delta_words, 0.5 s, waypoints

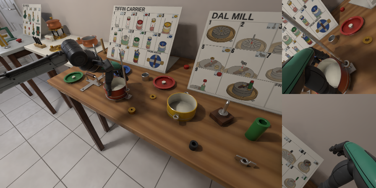R 506 34 213, 17 85 50, 28 -53 80, 96, tips 15 -12 123, 21 106 124, 4 106 125, -13 107 122, -28 104 102. L -125 334 447, 2 100 5, -55 6 -84, 94, tips 16 8 124, 21 -101 126, 4 -100 126, -13 -99 122, -28 -96 106. Base. Head 20 28. Camera 382, -5 66 75, 100 8 0

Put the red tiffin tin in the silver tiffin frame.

R right 0t500500500 L down 3 tipaway 0 open 1t500502500i500498499m500499500r500498500l500499499 B500500500
